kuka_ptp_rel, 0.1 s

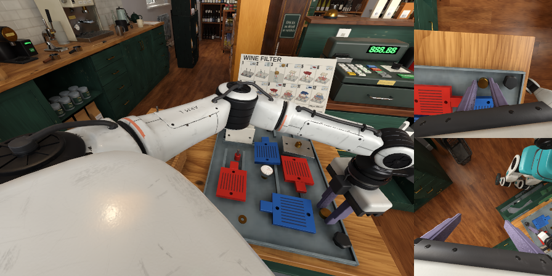R joints 169 54 -141 83 126 -115 17, 359 -421 419, 0 0 -100, 0 100 0, 128. L joints 83 13 -93 71 85 -84 -157, 530 52 21, 1 0 -100, -58 -81 0, 34. Torso joints 388. Base. Head 54 41. Camera 119 68 505, 44 61 -66, 81 -59 0

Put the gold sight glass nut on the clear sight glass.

L: PTP_REL {A1 0.02, A2 0.23, A3 0.02, A4 0.37, A5 -0.05, A6 0.07, A7 0.14}
L: GRIP(0.3)
